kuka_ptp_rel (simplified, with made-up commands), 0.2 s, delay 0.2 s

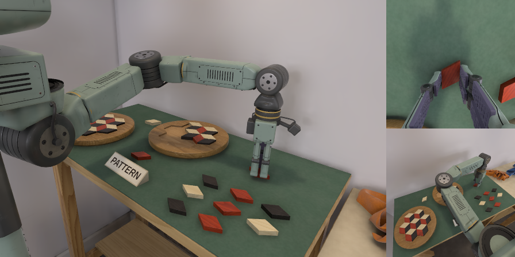R joints -12 104 88 94 76 91 -13, 660 -312 886, 0 0 -100, -93 -36 0, 33. Torso joints 615. Base. Camera 21 -563 1270, 73 56 -38, 62 -79 3

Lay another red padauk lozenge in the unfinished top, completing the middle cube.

PTP_REL {A1 -2.11, A2 0.93, A3 -2.05, A4 0.48, A5 -1.16, A6 1.70, A7 5.24}
GRIP(25.4)
